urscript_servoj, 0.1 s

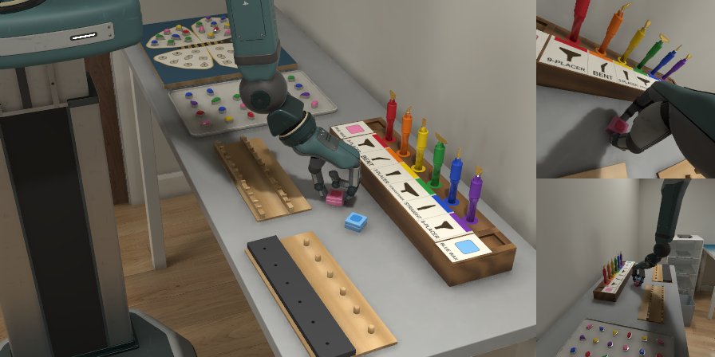R joints -62 65 108 -32 9, 289 478 21, -7 9 -99, 58 82 3, 14, tips 15 25 124, 15 64 125, 7 43 72. Torso joints 776. Base. Camera 1246 5 747, -79 28 -55, 34 94 -1
servoj([-1.0857, 1.1297, 1.8840, -0.5568, 0.1633])
rq_move(218)
set_thumb([0.015, 0.025, 0.124])
set_index([0.015, 0.064, 0.125])
set_middle([0.007, 0.043, 0.072])
set_torso([0.776])
set_base([0.000, 0.000, 0.0000])

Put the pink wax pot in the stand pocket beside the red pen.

servoj([-1.1042, 1.0513, 1.9418, -0.5369, 0.1673])
rq_move(255)
set_thumb([0.016, 0.038, 0.121])
set_index([0.017, 0.053, 0.122])
set_middle([0.007, 0.043, 0.069])
set_base([0.000, 0.000, 0.0002])
